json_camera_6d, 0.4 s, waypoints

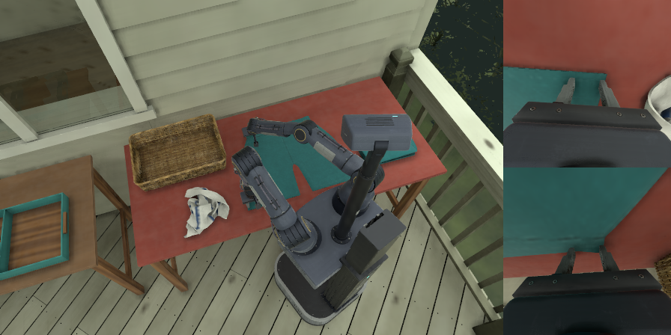R -4 -202 1987, -8 5 100, -96 27 -9, 46. L 9 187 1753, 6 52 85, -96 26 -9, 46. Base. Camera 2403, -7 -52 -85
{"right": {"position": [-0.004, -0.202, 1.987], "rotation": [0.273, 0.962, -0.025, -0.959, 0.269, -0.092], "gripper": 0.046}, "left": {"position": [0.009, 0.187, 1.753], "rotation": [0.272, 0.812, -0.516, -0.960, 0.264, -0.090], "gripper": 0.046}, "base": [0.000, 0.000, 0.000]}

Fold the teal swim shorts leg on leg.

{"right": {"position": [-0.004, -0.202, 1.989], "rotation": [0.272, 0.962, -0.025, -0.959, 0.269, -0.091], "gripper": 0.046}, "left": {"position": [0.010, 0.189, 1.756], "rotation": [0.272, 0.812, -0.516, -0.960, 0.264, -0.090], "gripper": 0.046}, "base": [0.000, 0.000, 0.000]}
